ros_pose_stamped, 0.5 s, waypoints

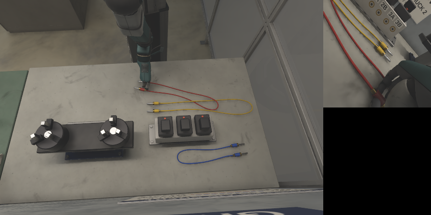R 330 -113 -7, -3 -9 -100, 95 -30 0, 3, tips 17 33 104, 19 58 104, 6 43 68. Base. Camera 829 -185 844, -38 11 -92, 31 95 -1
pose: {position: {x: 0.3303, y: -0.1127, z: -0.0065}, orientation: {x: 0.806, y: 0.590, z: -0.037, w: 0.028}}
gripper: {position: 0.0026}
thumb: {thumb_x: 0.0174, thumb_y: 0.0332, thumb_z: 0.1042}
index: {index_x: 0.0188, index_y: 0.0583, index_z: 0.1044}
middle: {middle_x: 0.0063, middle_y: 0.0434, middle_z: 0.0678}
base: {forward: 0.0000, left: 0.0000, turn_left: 0.000}

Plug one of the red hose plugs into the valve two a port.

pose: {position: {x: 0.3308, y: -0.1153, z: -0.0069}, orientation: {x: 0.728, y: 0.673, z: -0.094, w: 0.088}}
gripper: {position: 0.0000}
thumb: {thumb_x: 0.0175, thumb_y: 0.0356, thumb_z: 0.1047}
index: {index_x: 0.0186, index_y: 0.0573, index_z: 0.1063}
middle: {middle_x: 0.0063, middle_y: 0.0444, middle_z: 0.0631}
base: {forward: -0.0004, left: 0.0000, turn_left: 0.000}
